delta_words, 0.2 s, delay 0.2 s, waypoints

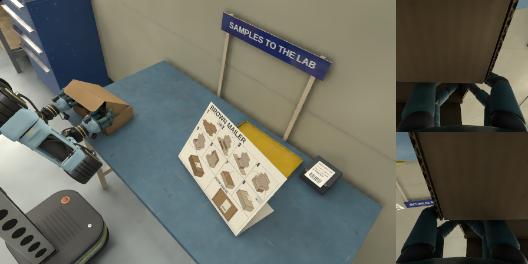R -346 841 877, 67 -11 74, -75 -8 66, 0, tips 19 -9 130, 19 5 130, -19 8 129, -19 -5 130. L -531 842 1011, 56 -12 82, -82 8 57, 17, tips 18 18 131, 19 -15 131, -19 -15 131, -19 16 131. Base. Camera 956, 4 73 68, 100 -6 0

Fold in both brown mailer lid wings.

R right 0 tipaway 0t500512494i500483491m500480488r500522487 L left 39 down 8 near 53 tipaway 0 close 2t500497500i500500500m500499500r500500500 B500500500
